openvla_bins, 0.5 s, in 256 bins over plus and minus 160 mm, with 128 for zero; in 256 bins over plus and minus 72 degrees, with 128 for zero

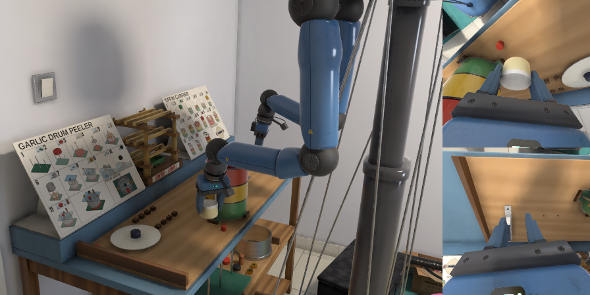R 151 11 1799, -19 92 33, -23 28 -93, 38. L -39 192 1392, -13 82 56, -93 9 -36, 58. Base. Camera 1480, 3 -95 -30

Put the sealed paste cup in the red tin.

128 128 128 128 128 128 103 174 37 106 129 119 126 132 128 128 128
